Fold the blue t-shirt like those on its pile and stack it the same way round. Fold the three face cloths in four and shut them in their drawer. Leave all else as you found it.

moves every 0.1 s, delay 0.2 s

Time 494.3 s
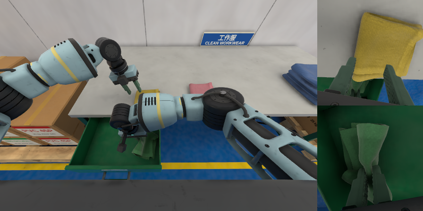C551 R478634300517599500401517500009e545562296 L471598348526597500597474500045e403548294 E500552

R496511500
R497507500
R498504500
hold
hold
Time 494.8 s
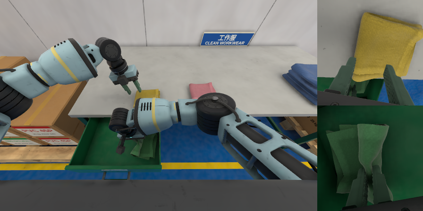C551 R475639300517599500401517500009e541565294 L471598348526596500596474500045e403548294 E500552

hold
R496503500
R492507500
R490509499
R490509500
R490508500
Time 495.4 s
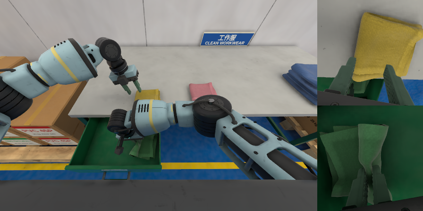C551 R473641300517599500401517500009e539566293 L471598348526596500596474500045e403548294 E500552

R491507500
R495505500
R498502500
hold
hold
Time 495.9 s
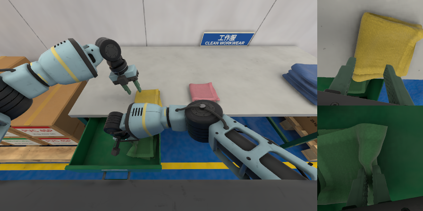C551 R469645300517599500401517500009e534569290 L471598348526596500596474500045e403548294 E500552

R498499500500500501510
R496499500500500502514
R496499500500500503500
R496500500500500503511
R496500500500500503500
R495499500500500503511
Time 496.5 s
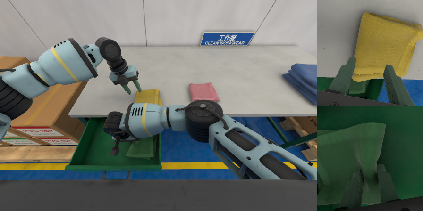C551 R467644300514599500401514500030e534569290 L471598348526596500596474500045e403548294 E500552

R496499500500500503500
R496499500
R497499500500500502500
hold
R501500500500500500500
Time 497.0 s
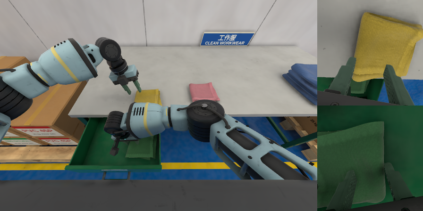C551 R465644300510600500400510500045e534569290 L471598348526596500596474500045e403548294 E500552

hold
R500499500
R498494500500500501500
R497487500500500502500
R497479501500500502500
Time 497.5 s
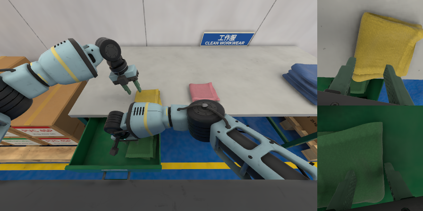C551 R465644300509600500400509500045e535569290 L471598348526596500596474500045e403548294 E500552

R498474501500500503500
R499471500500500503500
R501468500500500502500
R506466501500500502500
R511466502
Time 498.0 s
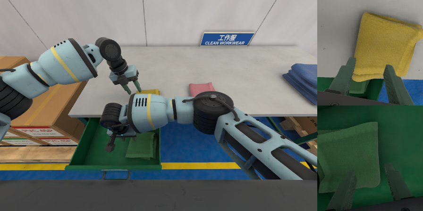C551 R464631300504600500400504500045e538563293 L471598348526596500596474500045e403548294 E500552

R516467503499500501500
R519468503499500501500
R521472504500500501500
R522476505
R523482506
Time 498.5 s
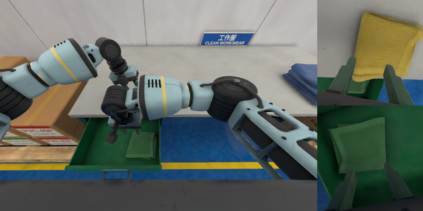C551 R471613302501600500400501500045e548554298 L471598348526596500596474500045e403548294 E500552

R523487506499500499500
R525489508500500498500
R527489510500500497500
R529490512500500497500
R530491514500500497500
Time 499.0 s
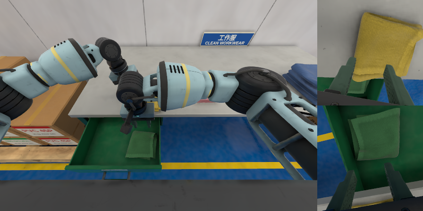C551 R485604305502600500400502500045e560549300 L471598348526596500596474500045e403548294 E500552

R531492516
R532492517500500498500
R533492518500500497500
R532493519500500497500
R532494520500500497500
